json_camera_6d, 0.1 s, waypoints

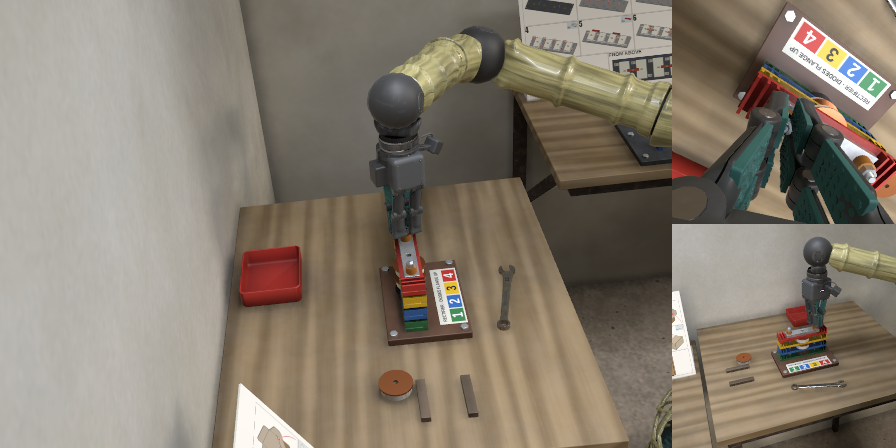R 117 0 1419, 10 83 55, 31 50 -81, 6. Camera 951, -11 -82 -56
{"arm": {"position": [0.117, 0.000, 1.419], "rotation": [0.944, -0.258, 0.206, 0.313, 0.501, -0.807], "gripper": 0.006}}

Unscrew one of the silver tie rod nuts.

{"arm": {"position": [0.117, -0.001, 1.419], "rotation": [0.604, -0.493, 0.626, 0.790, 0.271, -0.549], "gripper": 0.000}}
